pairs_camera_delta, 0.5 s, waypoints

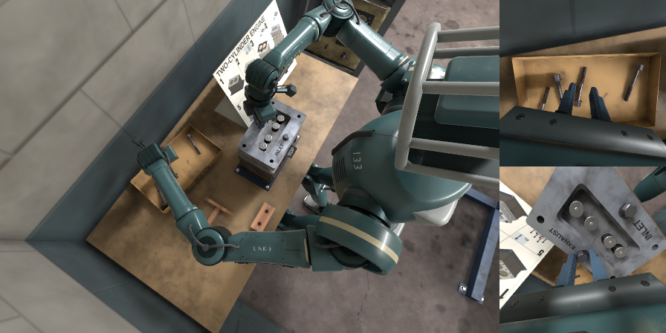R 29 -146 759, 1 32 95, 41 86 -30, 26. L -310 -13 875, -16 7 98, 82 -54 17, 26. Base. Camera 898, -1 -32 -95

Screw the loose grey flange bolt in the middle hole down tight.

R: position x=+0 y=+0 z=+0 rotation rx=+0.3 ry=+14.5 rz=+43.2 grip=-26 | L: position x=+0 y=+0 z=+0 | base forward=+0 left=+0 turn_left=+0.0
